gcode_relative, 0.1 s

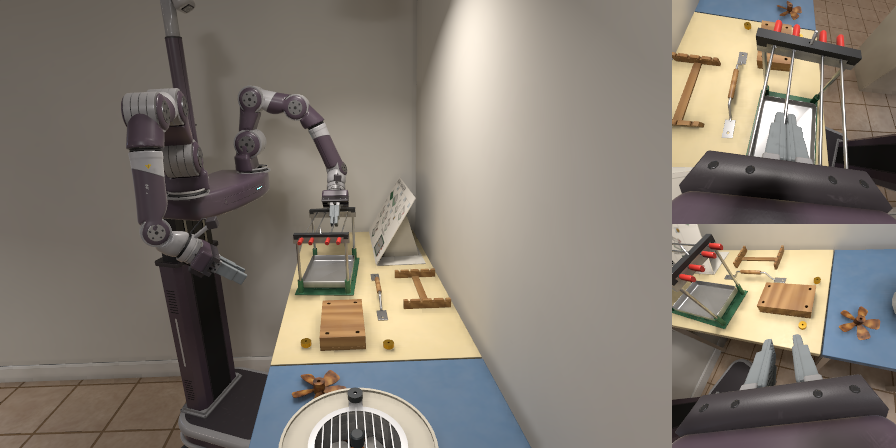R 330 -360 218, 58 50 -64, 65 -76 0, 26. L 405 130 210, 16 -69 -71, -97 -23 0, 4. Base. Camera 896 -1135 631, -34 89 -30, 94 34 -5

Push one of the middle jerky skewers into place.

T2 G91 G1 X-0.1 Y-0.1 Z-0.6 A-0.6 B-0.2 C0.0 S0.5
